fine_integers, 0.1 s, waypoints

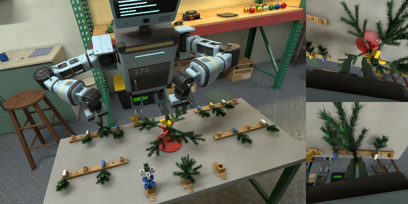R 278 -357 132, -24 -8 -97, 31 -95 0, 11. L 449 68 216, -20 2 -98, 1 -100 -2, 30. Base. Camera 1113 -186 769, -82 15 -56, 24 97 -9
27811,-35685,13237,30412,4774,-3924,1082,44872,6844,21581,-31061,-148,3171,2983,0,0,0

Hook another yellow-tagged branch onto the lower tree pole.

32399,-32809,19943,27819,11763,-3441,0,39209,16676,17812,-31001,-152,3397,2983,-5,10,-1
